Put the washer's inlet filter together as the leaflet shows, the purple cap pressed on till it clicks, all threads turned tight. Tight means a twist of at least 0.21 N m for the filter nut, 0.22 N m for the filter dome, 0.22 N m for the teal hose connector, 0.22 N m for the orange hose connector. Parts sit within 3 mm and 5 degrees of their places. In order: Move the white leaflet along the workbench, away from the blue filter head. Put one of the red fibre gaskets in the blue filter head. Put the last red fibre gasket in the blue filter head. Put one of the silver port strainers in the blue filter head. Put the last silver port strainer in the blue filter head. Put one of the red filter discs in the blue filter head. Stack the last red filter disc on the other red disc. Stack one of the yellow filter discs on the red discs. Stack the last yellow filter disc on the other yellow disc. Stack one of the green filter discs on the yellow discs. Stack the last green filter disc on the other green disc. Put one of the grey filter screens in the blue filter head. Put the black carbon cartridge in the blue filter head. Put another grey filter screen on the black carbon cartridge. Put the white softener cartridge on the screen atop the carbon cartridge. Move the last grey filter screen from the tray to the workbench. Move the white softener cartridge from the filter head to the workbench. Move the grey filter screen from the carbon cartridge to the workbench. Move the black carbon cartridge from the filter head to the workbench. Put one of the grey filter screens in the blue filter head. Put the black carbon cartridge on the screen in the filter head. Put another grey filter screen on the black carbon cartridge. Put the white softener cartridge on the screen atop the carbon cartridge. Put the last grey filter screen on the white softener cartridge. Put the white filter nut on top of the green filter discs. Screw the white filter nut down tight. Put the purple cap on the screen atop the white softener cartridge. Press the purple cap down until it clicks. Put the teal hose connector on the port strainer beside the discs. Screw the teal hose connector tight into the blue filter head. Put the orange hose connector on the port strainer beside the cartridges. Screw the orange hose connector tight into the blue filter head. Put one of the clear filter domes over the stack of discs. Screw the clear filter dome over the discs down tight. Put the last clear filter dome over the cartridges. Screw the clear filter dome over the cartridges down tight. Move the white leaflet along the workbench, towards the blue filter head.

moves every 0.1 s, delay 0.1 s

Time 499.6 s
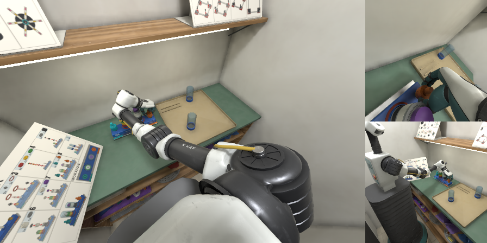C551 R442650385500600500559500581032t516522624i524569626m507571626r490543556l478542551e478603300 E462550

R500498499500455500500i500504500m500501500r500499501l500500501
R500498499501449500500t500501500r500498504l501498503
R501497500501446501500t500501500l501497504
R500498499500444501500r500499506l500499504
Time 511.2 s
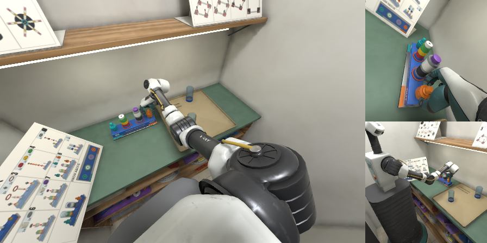C551 R442650385500600500400500495031t515524625i524570626m506569626r490540566l479539560e500603317 E462550

Rt500504499i500498500m500497499
Rt501509498i499496499m500495498r500500498l500500498
R500498499500501500500t501513496i499492498m500492497r500500497l501500497
R500499499500517500500t501512497
R500499499500537499500t501513497m499492498r500500497l501501497
R500498497500551500500r500500497
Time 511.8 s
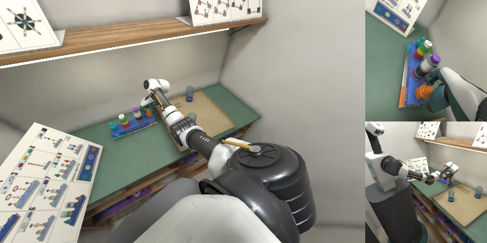C551 R442650385500600500400500502028t515526624i524569625m507568625r490540564l479539557e500605315 E462550

R499498498501556500500m500494499r500500497l500500498
R499498498501558500500r500500497l500500498
R499498498500558499500
R499499499500558499500t503513497r500501497l500501498
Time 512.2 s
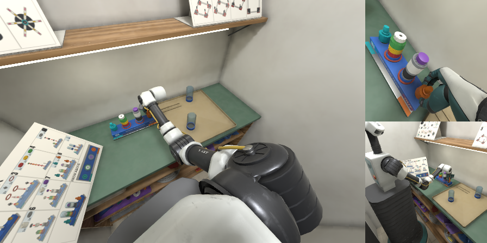C551 R442650385500600500426500567027t514526624i524569625m506567625r490540560l479540554e498617301 E462550

R499498499501556499500
R499498499501555499500
R499498499501555499500r499501498l500501499
R498498499500552499500
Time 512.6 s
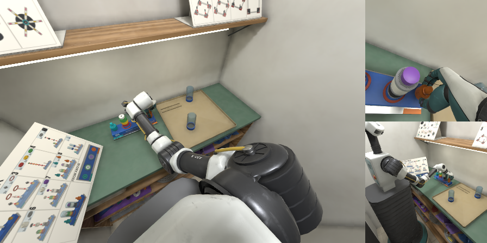C551 R442650385500600499503501600027t514525624i524568625m507567625r490541557l479541552e485613295 E462550

R499498500500546499500
R499498500500541499500
R499498500501531499500t506514497i499495499r500501499l500500499
R499497499501517500500
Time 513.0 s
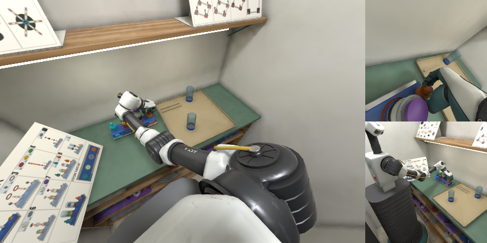C551 R442650385500600500555500584027t512525624i524568625m506567625r490542556l478541551e478603300 E462550

R500497500500506500500
hold
hold
R499498500500499500500t505511498i499496500m500497499
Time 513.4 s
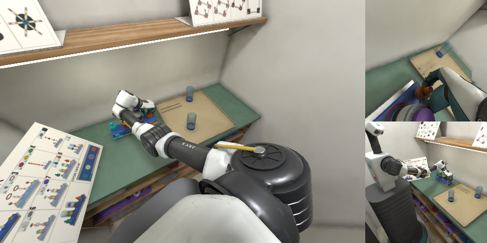C551 R442650385500600500567500574027t513525624i524568625m506567625r490543555l478542551e476597303 E462550

R499498500500497500500t501504500i500499500m500499500
R499498500500495500500t500499500i500501500m500501500
R500498500500491500500t500497500i500503500m500503500
R499499499500479500500t500496500i500504500m500504500
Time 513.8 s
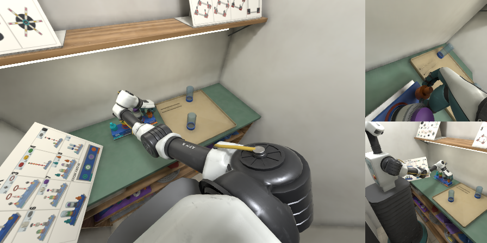C551 R442650385500600500564500576029t513524625i524568625m506567626r490543555l478542551e476598303 E462550

R500499499500466500500i500503500m500503500
R501499498500457500500i500501500m500503500r500500501
R501498498500451500500t501500500r500500503l500499501
R501498498500446500500t502500500r500499503l501498505
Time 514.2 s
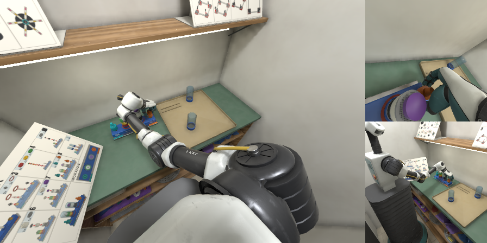C551 R442650385500600499522501598037t512520625i524572625m506572626r490542556l478541551e485612295 E462550

R500498499500445500500i500501500r500498506l501499504
R500498499501444500500r500499504l501498504
R499498499500444501500t501501500r500500504l500499505
R499498499500444501500r500501503
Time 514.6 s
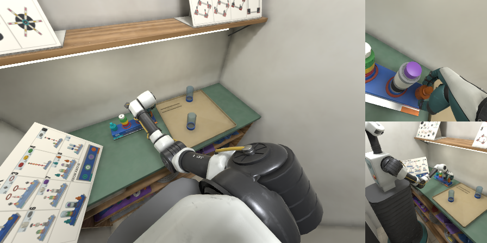C551 R442651385501600500450500586038t514520625i524573625m506573626r490541562l479539556e495618298 E462550

R500497499500444501500r500500502
R500498498499444501500r500500502
R500498499499445500500l501500501
R500497499499454501500r500499501
